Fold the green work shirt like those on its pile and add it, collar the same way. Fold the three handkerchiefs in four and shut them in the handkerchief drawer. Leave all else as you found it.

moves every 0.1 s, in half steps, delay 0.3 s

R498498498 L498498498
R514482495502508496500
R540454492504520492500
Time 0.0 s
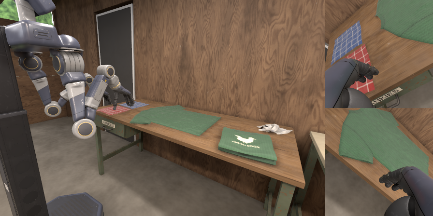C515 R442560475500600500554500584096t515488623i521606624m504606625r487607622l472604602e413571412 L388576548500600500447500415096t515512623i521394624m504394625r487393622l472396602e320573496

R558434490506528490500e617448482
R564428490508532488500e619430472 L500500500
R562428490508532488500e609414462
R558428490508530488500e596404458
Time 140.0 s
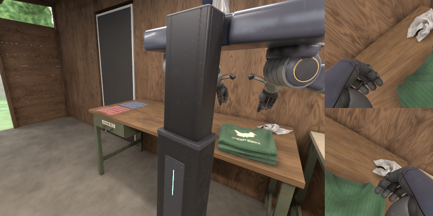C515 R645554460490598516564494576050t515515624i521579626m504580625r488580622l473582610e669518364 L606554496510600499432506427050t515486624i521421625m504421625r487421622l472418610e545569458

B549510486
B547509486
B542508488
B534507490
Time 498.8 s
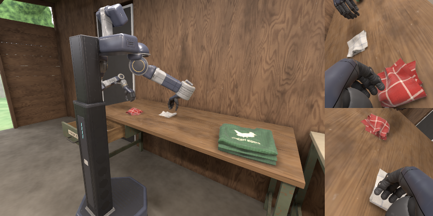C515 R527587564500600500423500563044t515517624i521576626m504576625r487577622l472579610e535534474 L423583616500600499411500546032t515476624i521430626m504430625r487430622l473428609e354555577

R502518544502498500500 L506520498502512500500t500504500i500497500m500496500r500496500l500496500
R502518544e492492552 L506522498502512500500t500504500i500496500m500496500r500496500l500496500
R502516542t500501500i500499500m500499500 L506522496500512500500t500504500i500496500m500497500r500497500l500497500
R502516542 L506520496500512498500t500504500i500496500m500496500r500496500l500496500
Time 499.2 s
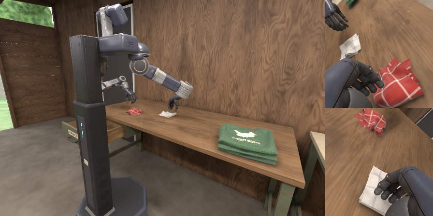C515 R527591574500600500422500563044t515517624i521576626m504576625r487576622l472578610e534534485 L424588615500600500416500554041t515481624i521425626m504425625r487424622l473422609e355555578

R501516538 L504518496500512498500t500503500
R499510522 L502512498
R500502506
hold
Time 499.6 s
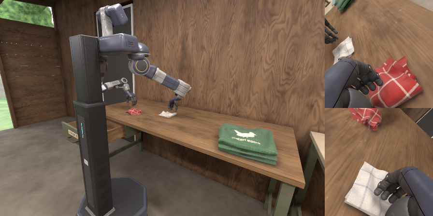C515 R528596584499600500422499563042t515518624i521575626m504575625r487576622l472578610e531533496 L426593615501600500421501562051t515486624i521420626m503420625r487420622l473417609e357555579

hold
R500510498 L500512496
R500522498 L500526496
R500526498 L500532498
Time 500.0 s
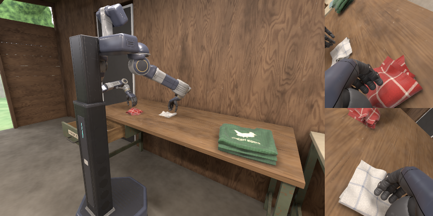C515 R528596584500600501422499563042t515518624i521575626m504575625r487576622l472578610e531533497 L426593615501600500421501562051t515486624i521420626m503420625r487419622l473417609e357555579

R500524498 L500532498
R500522498 L500532496
R500522498 L500532496e502502500
R500522498 L500526496
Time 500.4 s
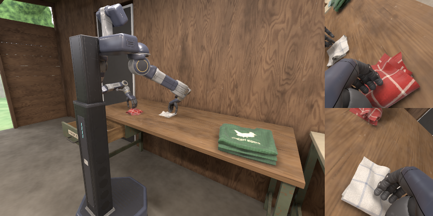C515 R528601585500600501422499563042t515518624i521575626m504575625r487576622l472578610e529535499 L426600615501600500421501562051t515486624i521420626m503420625r487419622l473417609e358557577

R500520498 L498520498
R498516498 L500516498
R498510498 L500512498
hold
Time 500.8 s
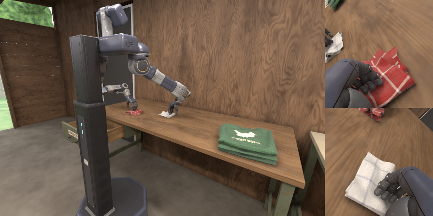C515 R528607585500600501422499563042t515518624i521575626m504575625r487576622l472578610e527537500 L426607615501600500421501562051t515486624i521420626m503420625r487419622l473417609e358558576

R500502496 Li500499500
Lm501500501
Li500498500
Ri500499500r500496500l501497500 Lt500499500i499500500r500502500l500502500
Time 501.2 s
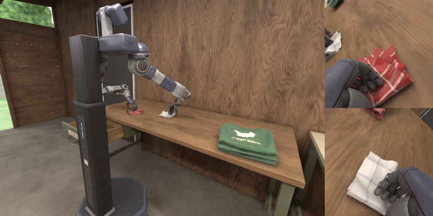C515 R528607585500600501422499563042t515518624i521575626m504575625r487576622l472578610e527537501 L426607615501600499421501562051t515486624i521420625m504420625r487419622l473417609e359558576

R498502498t500505500i500497500m500499500r500493500l501493500 L500502498t500495500i500503500m500501500r500506500l500506500
Rt500503500m500498500r500498500l500499500 L502502496t500497500m500503500r500503500l500503500
R498502500t500503500r500496500l500496500 Lt500497500i500502500m500501500r500505500l500505500
R498502500i500497500m500497500r500501500l500500499 L502502496t500498500i500503500m500503500r500501500l500501500
R498502498t500503500m500499500r500496500l500496500 Lt500497500i500501500m500501500r500504500l500504500
R498502498t500502500i500497500m500498500r500500499l500501500 L502502496t500496500i500502500m500501500r500504499
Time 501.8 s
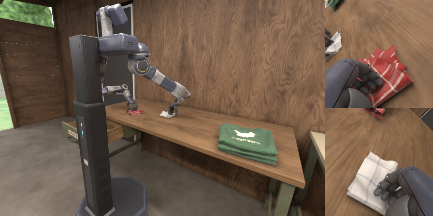C515 R528607585499600501422499563037t515521624i521573626m504573625r487572622l472574610e527537501 L427607614501600499421501562046t515483624i521423625m504422625r487424622l473422609e359558576

R498502498t500504500m500499500r500496500l500496500 L502502496t500500501i500501500l500503500
R498502498t500502500i500497500m500497500r501500500l500499500 L502502496t500496500i500503500m500501500r500503500l500502500
R498502498t500504499i500497499m500499500r500496500l500496500 L502502496t500498500m500503500r500501500l499500500
R498502498t500501500i500497500m500497500r500499500l500500499 L502502496t500497499i500501500m500500501r500502500l499501500
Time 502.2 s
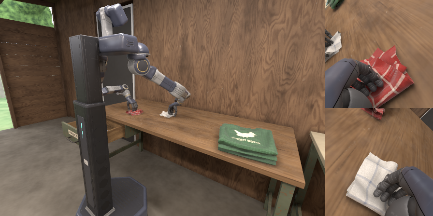C515 R528607585499600501422499563032t515524624i521571626m504571625r487569621l472571609e527537501 L427607614501600500421501562040t515480624i521425625m504424625r487428621l473426609e359558576

R498502498t500503500i500498500m500499500r500497500l500497500 L502502496t500495499i500502500m500501500r500502500l500502500
R498502498t500503500i500498500r500498500 Lt500497500i500504500m500504500r500503500l500503500
R498502500t499500500i500499500r500498500 L502502496m500504500
Rt500503499i500497499m500498500r500497500l500497500 L502502496t500498501i500504501m500504501r500503500l500503500
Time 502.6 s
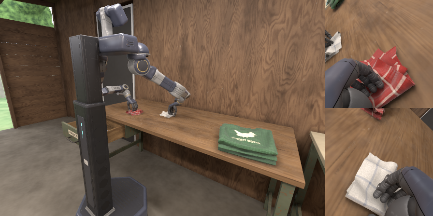C515 R527607585499600501422499563027t515527624i521569625m504569625r488567621l472569609e526537501 L428607613501600500421501562036t515477624i521427625m504426625r487429621l472427609e359559576

R496502498t500501500i500497500m500497500r500501500l500501500 L502502496i500504500m500504500
Rt500502500i500499500m500501500r500499500l500499500 Lt500496500i500504500m500505500r500503500l500503500
R498500500t500504500i500498500m500501500r500499500 L500504498t500497499i500502500m500501500r500504500l500505500
Rt500499500i500501500r500497500l500497500 L500502498t500494499i500503500m500501500r500504500
